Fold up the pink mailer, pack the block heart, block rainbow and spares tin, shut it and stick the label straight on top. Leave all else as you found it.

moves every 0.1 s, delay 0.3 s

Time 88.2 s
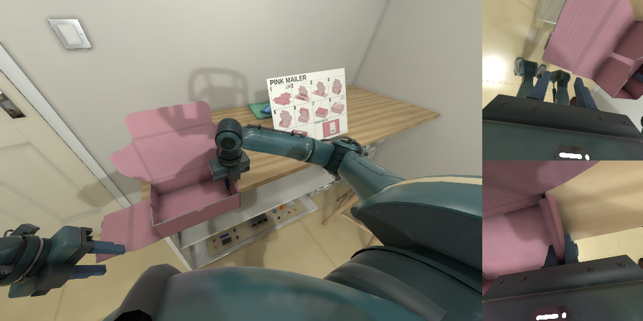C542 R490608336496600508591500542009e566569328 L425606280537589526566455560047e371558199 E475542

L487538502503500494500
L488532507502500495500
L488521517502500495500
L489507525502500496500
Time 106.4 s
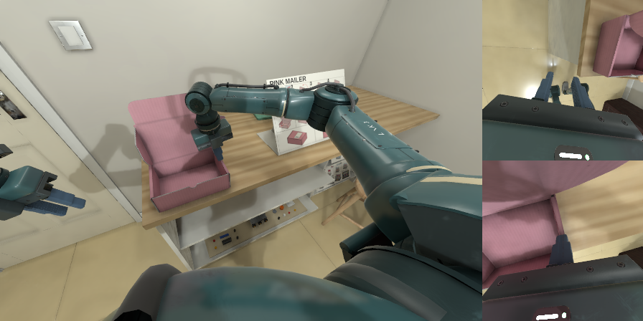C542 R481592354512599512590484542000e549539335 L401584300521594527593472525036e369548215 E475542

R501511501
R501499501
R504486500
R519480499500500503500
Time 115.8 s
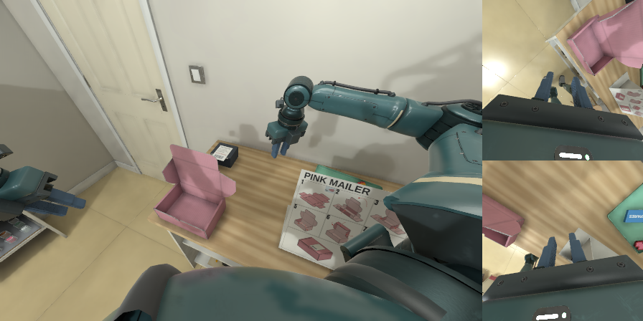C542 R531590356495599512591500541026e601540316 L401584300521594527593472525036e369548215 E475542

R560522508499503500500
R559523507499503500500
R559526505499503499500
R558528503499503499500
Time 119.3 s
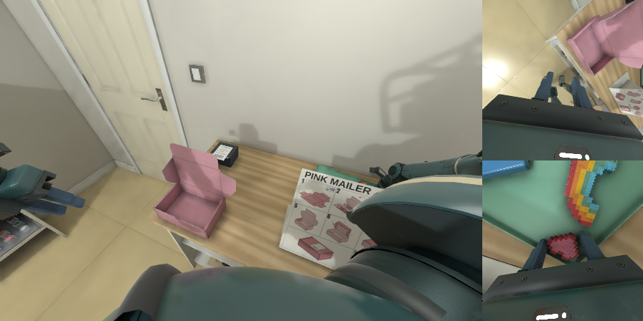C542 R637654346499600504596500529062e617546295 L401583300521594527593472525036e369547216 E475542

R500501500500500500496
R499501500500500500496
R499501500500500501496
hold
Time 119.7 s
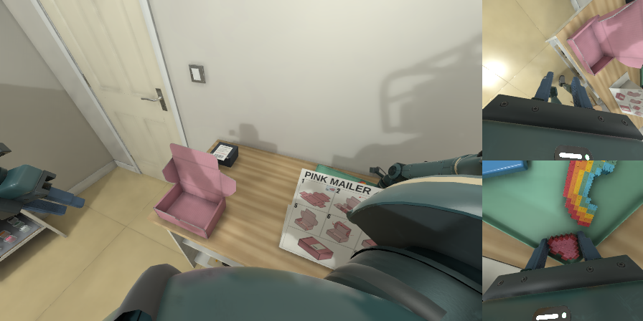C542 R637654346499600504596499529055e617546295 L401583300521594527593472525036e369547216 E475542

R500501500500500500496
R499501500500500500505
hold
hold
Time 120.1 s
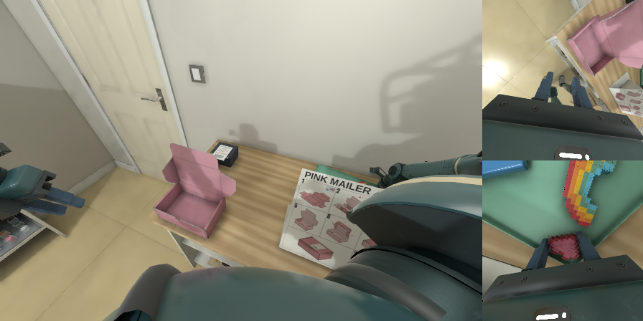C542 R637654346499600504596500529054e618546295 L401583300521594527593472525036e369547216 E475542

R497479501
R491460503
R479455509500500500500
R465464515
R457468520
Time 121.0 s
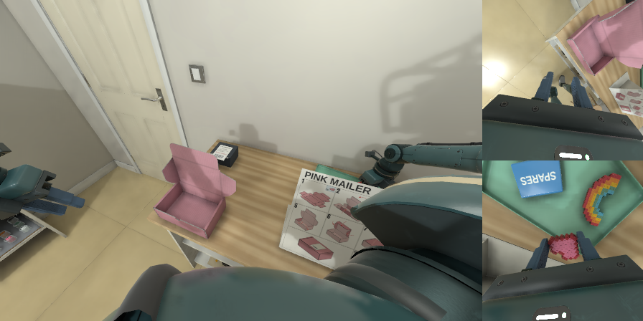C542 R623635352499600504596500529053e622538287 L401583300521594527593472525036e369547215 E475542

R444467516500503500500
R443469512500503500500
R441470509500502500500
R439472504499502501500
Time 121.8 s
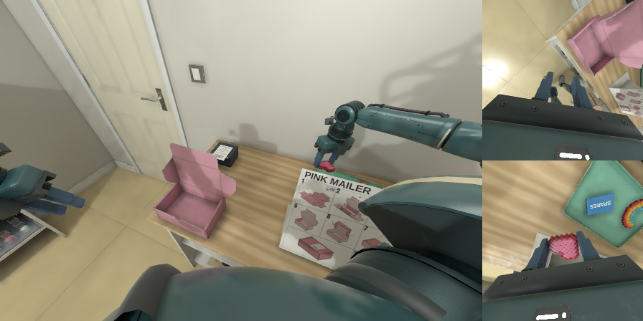C542 R576608364499600503598500522053e616542298 L401583300521594527593472525036e369547216 E475542

R440483481499503500500
R440485476500503500500
R441487472500503500500
R442489469500503500500
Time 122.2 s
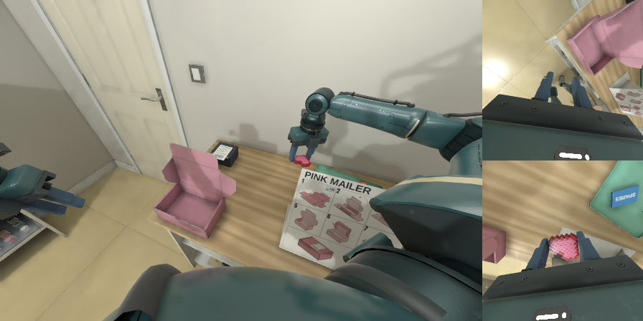C542 R550598360500600504599500517053e608543309 L401583300521594527593472525036e369547216 E475542

R443492467499504501500e463499526
R444497466499504501500
R443503466500504500500
R444511469500504500500
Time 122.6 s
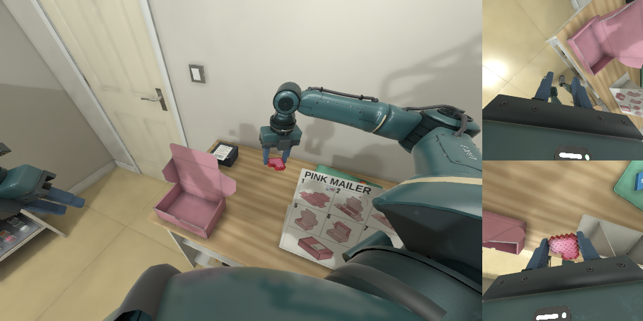C542 R524592349500600504599499513053e595545321 L401583300521594527593472525036e369547216 E475542

R443518472500504500500
R444527480500504501500
R445533487500504501500e446516507
R450539495e450518502
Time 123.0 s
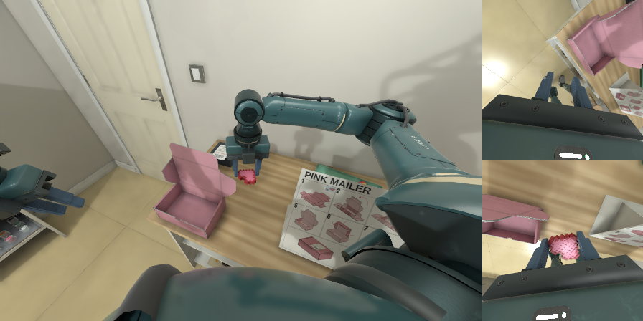C542 R500593335500600504600499507053e575546331 L401583300521594527593472525036e369547216 E475542

R455541501500502501500e455519498
R460543506e462520495
R464543508e465519493
R467544509
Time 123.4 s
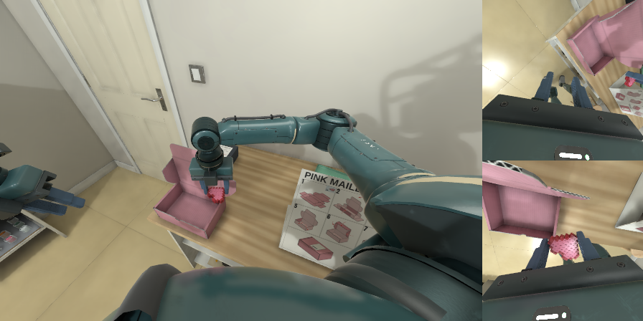C542 R477607328501600503600499501053e552553334 L401584300521594527593472525036e369548216 E475542

R471544509
R483545507
R495546504
R501546503
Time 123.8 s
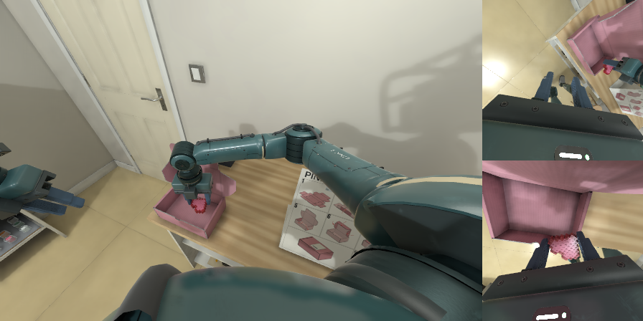C542 R461625330500600503600500500053e536561331 L401583300521594527593472525036e369547216 E475542

R501542503e495516491
R501533502
R501522501
R501512500
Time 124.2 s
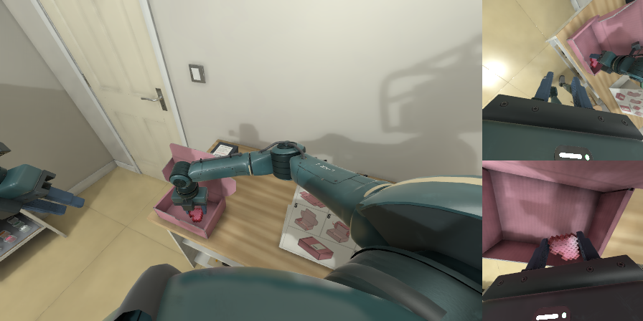C542 R457642331500600503600500501053e530571326 L401583300521594527593472525036e369547216 E475542

hold
hold
hold
R500478500500500500510
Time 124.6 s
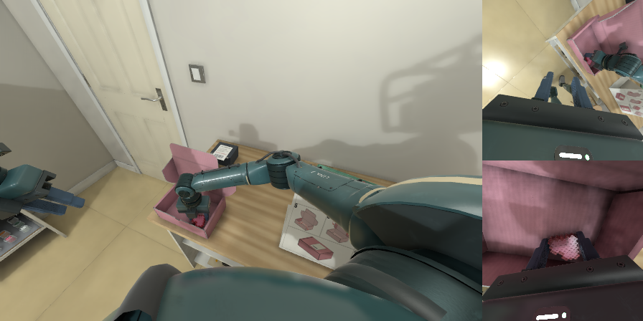C542 R457655332500600504600500501053e528575324 L401583300521594527593472525036e369547216 E475542

R500456500
R500445500
R501450499e506474512
R500468499e502483507
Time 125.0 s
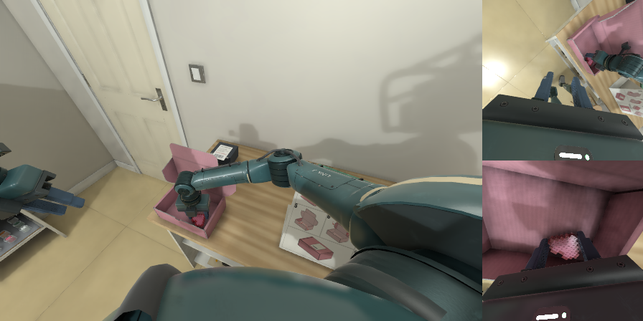C542 R457649332500600504600500501060e529574324 L401583300521594527593472525036e369547215 E475542

R500489500
hold
hold
R512482497500500500514
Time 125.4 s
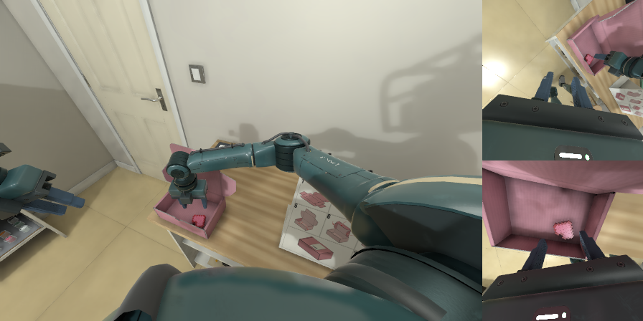C542 R457632332500600504600500501063e532565329 L401583300521594527593472525036e369547216 E475542

R525463494
R532453493
R534454493e532478509
R538453497500501499500e537474508
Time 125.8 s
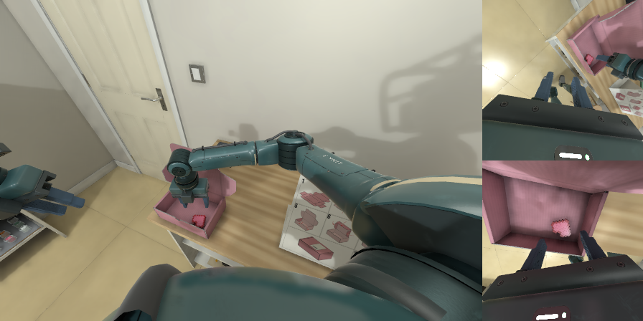C542 R460627331500600504600500501071e534564330 L401584300521594527593472525036e369547215 E475542

R544452500501502499500
R549456506501502499500
R553461512501502499500
R555469520501502499500
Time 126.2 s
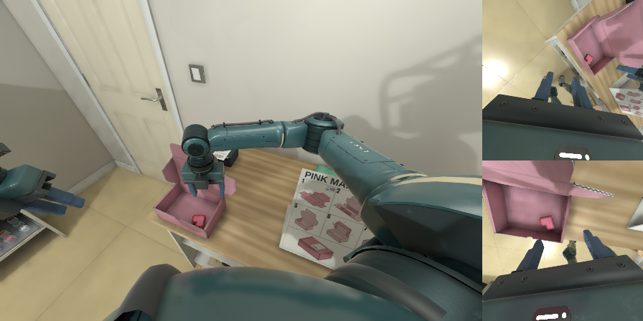C542 R475607329499600504600501500077e548554334 L401583300521594527593472525036e369547215 E475542

R556475525502503499500
R557482530
R556488532501502500500e550490478
R556495534501503500500
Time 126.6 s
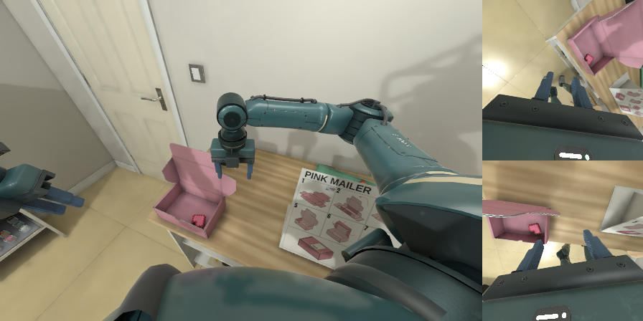C542 R497592335500600507600500497077e569546333 L401583300521594527593472525036e369547216 E475542

R556502532502503499500
R557507532502502499500
R558510530502502500500
R559514528502502500500
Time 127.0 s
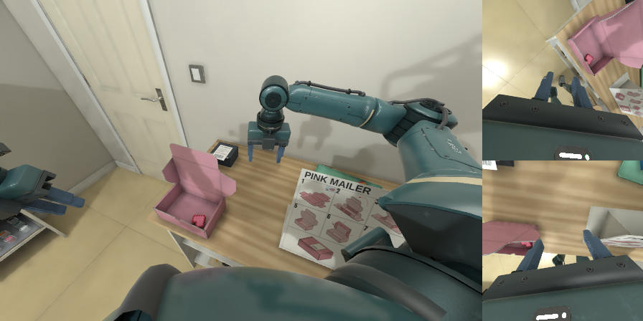C542 R518588347500600508600500493077e590543324 L401583300521594527593472525036e369547216 E475542

R558516524502502500500
R558519521501502500500
R558522517501502500500
R559525513502502499500
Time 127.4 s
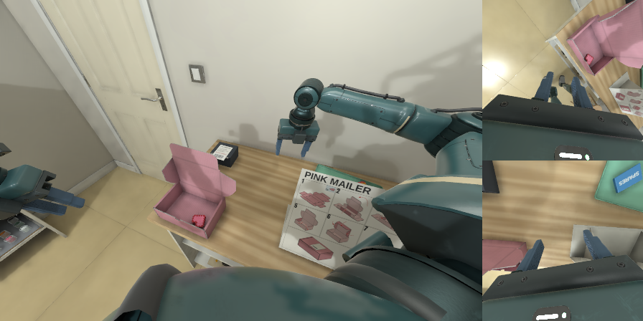C542 R546593362501599511600500490077e605543312 L401583300521594527593472525036e369547215 E475542

R559526510502502499500
R559528506502502500500
R558530503502502500500
R557532500502502500500
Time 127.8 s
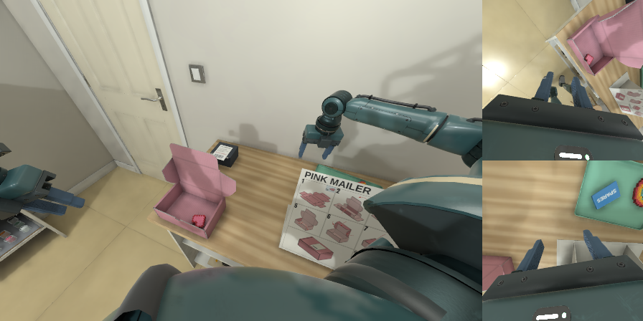C542 R571603368502599513599500487077e614542302 L401583300521594527593472525036e369547215 E475542

R556533497501502500500
R556533495501502500500
R555534494502502499500
R551532493502502499500
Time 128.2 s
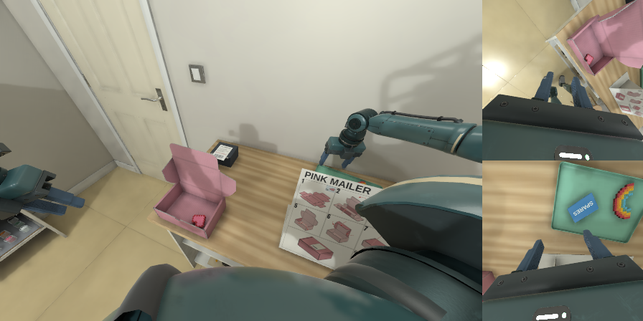C542 R596616369502599515599500485077e619540293 L401583300521594527593472525036e369547215 E475542

R548530492502502500500
R545528493
R545529493
R545530494
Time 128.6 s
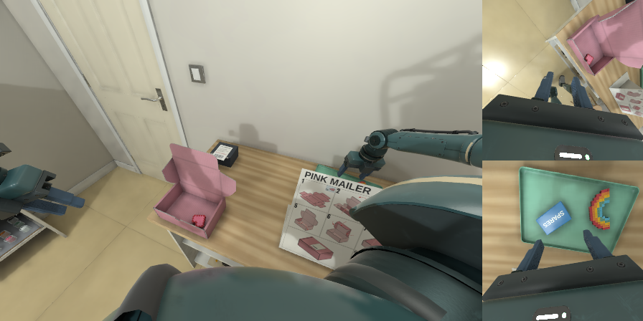C542 R616628367503599516598500483077e620540291 L401583300521594527593472525036e369547215 E475542

R542528496
R527518498
R509506500
hold
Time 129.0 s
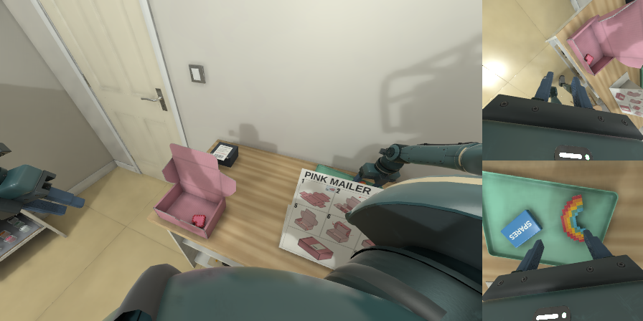C542 R638642363503599517598501482077e618543294 L401583300521594527593472525036e369547215 E475542

hold
hold
hold
R500508500
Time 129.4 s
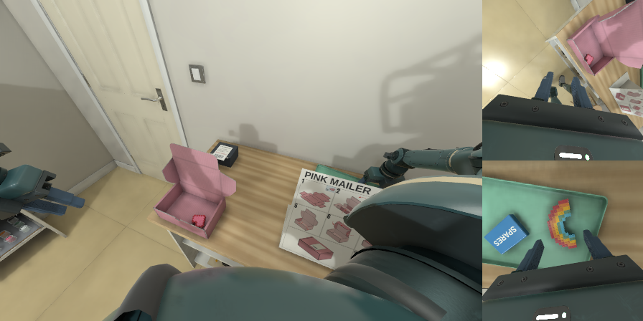C542 R643645363503598517598500482077e616547298 L401583300521594527593472525036e369547216 E475542

R501517500
R500522500
R500520500
R500512500
R500505500
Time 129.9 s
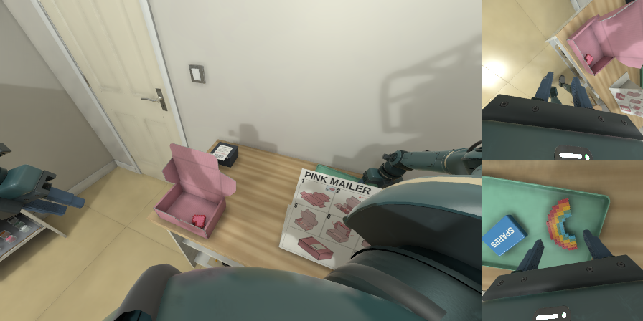C542 R643649363503598517598500482077e615550299 L401583300521594527593472525036e369547216 E475542

hold
hold
hold
hold
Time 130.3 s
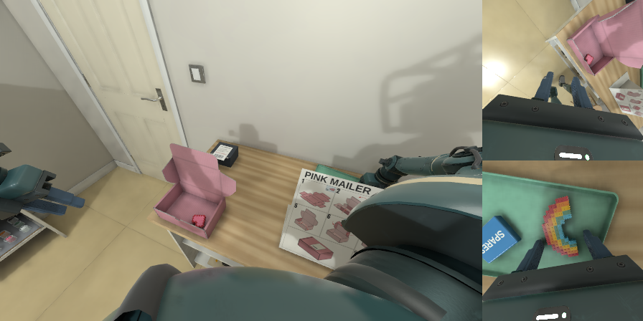C542 R643654363503598517598500482077e612554301 L401583300521594527593472525036e369547216 E475542

R500500500500500500496
hold
R500500500500500500496
R499500500500500500496
hold
R500500500500500501496
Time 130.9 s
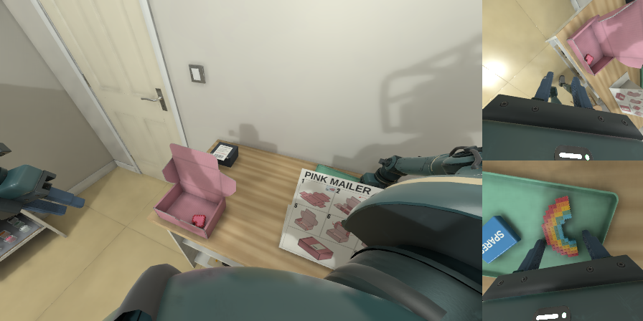C542 R643654363503598517598500482073e612554301 L401583300521594527593472525036e369547215 E475542

hold
R500501500500500500496
hold
R500500500500500500496
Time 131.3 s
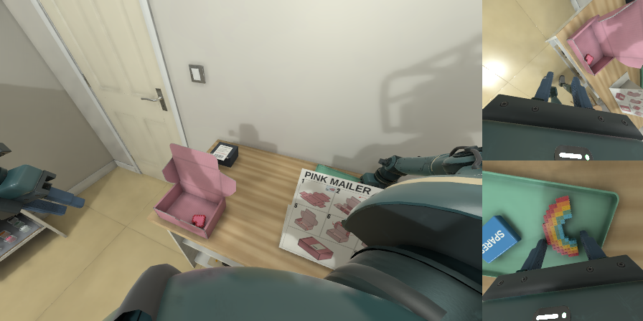C542 R642654363503599517598500482066e612554301 L401583300521594527593472525036e369547216 E475542

hold
R500500500500500500496
hold
R500500500500500500496
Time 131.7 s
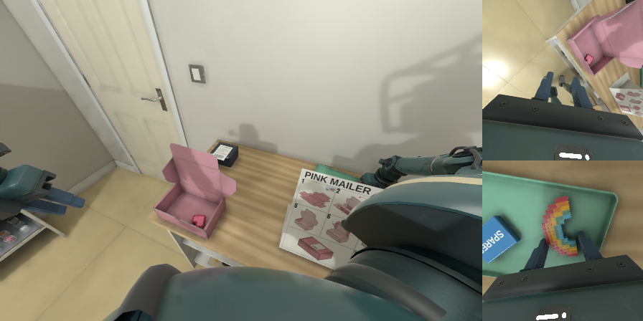C542 R643654363503599517598500482058e612554301 L401583300521594527593472525036e369547216 E475542

hold
R500500500500500500496
hold
R500500500500500500496
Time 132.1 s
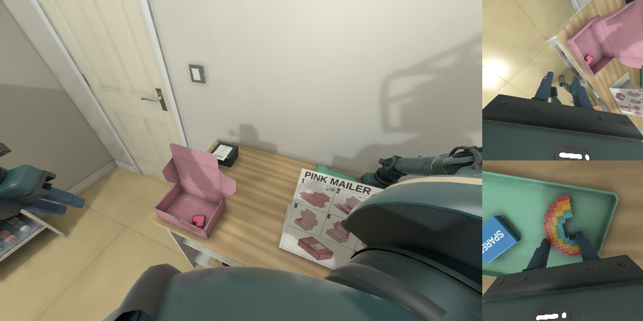C542 R643654363503599517598500482051e612554301 L401583300521594527593472525036e369547216 E475542

R500500500500500500505
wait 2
R497479501
R491459501
R476454501
R460463503
R453468507
